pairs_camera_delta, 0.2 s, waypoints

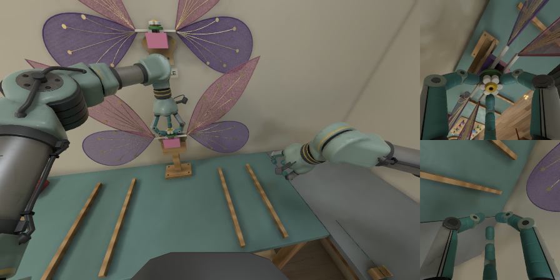R 265 94 529, -9 36 93, 4 -93 36, 23, tips 0 -19 146, 17 10 146, -16 9 146. L -169 -35 595, 0 82 58, 96 17 -24, 41, tips 0 28 133, 25 -14 133, -25 -14 133. Base. Head 0 34. Camera 596, 0 -82 -57

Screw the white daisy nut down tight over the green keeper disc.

R: position x=+0 y=+0 z=+0 rotation rx=+0.6 ry=+0.1 rz=+0.1 grip=+2 thumb thumb_x=+0 thumb_y=-1 thumb_z=+0 index index_x=+1 index_y=+0 index_z=+0 middle middle_x=+0 middle_y=+0 middle_z=+0 | L: position x=+0 y=+1 z=+0 rotation rx=-0.1 ry=+4.1 rz=+2.9 grip=-11 thumb thumb_x=+0 thumb_y=-7 thumb_z=+0 index index_x=-5 index_y=+3 index_z=+0 middle middle_x=+5 middle_y=+3 middle_z=+0 | base forward=-1 left=+0 turn_left=+0.0 | head pan=+0.2 tilt=+0.1
